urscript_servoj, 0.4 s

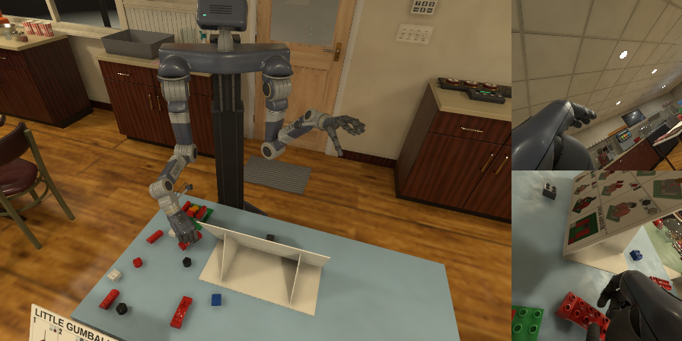R joints -4 10 15 84 28 -72 -56, 481 -176 24, 0 0 -100, 76 65 0, 13, tips 18 28 106, 17 67 108, 6 44 74, -10 40 66, -22 40 59. L joints 24 6 17 130 43 -39 -31, 467 390 448, 89 24 -38, -36 -9 -93, 96, tips 15 12 123, 21 -106 124, 4 -106 125, -13 -107 122, -28 -104 102. Torso joints 590. Base. Camera 1244 -9 955, -78 10 -61, 10 99 3
servoj([-0.0648, 0.1715, 0.2635, 1.4719, 0.4812, -1.2513, -0.9775]) # right
rq_move(222) # right
set_thumb([0.018, 0.028, 0.106]) # right
set_index([0.017, 0.067, 0.108]) # right
set_middle([0.006, 0.044, 0.074]) # right
set_ring([-0.010, 0.040, 0.066]) # right
set_little([-0.022, 0.040, 0.059]) # right
servoj([0.4197, 0.1119, 0.3021, 2.2756, 0.7583, -0.6849, -0.5440]) # left
rq_move(0) # left
set_thumb([0.015, 0.012, 0.123]) # left
set_index([0.021, -0.106, 0.124]) # left
set_middle([0.004, -0.106, 0.125]) # left
set_ring([-0.013, -0.107, 0.122]) # left
set_little([-0.028, -0.104, 0.102]) # left
set_torso([0.590])
set_base([0.000, 0.000, 0.0000])

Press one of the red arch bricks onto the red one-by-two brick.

servoj([-0.0648, 0.1661, 0.2630, 1.4472, 0.4875, -1.2240, -0.9917]) # right
rq_move(223) # right
set_index([0.017, 0.066, 0.108]) # right
set_middle([0.006, 0.043, 0.073]) # right
set_little([-0.021, 0.040, 0.059]) # right
set_base([0.000, 0.000, 0.0001])
